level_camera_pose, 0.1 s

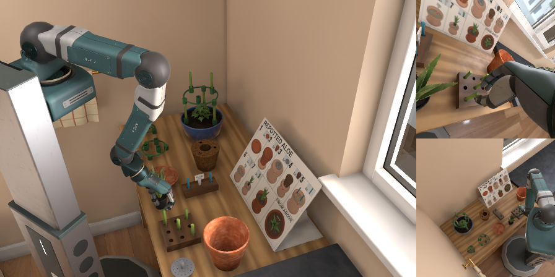R -195 1031 1014, 0 100 -1, 95 0 -31, 24, tips 15 27 125, 21 66 126, 4 67 125. Base. Camera 1164, -2 60 80, 100 3 0
R451758503500600499595500469024t500500500i500500500m500500500 B500500500

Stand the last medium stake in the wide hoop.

R451760504500600499595500469018t500505500i500494500m500495500
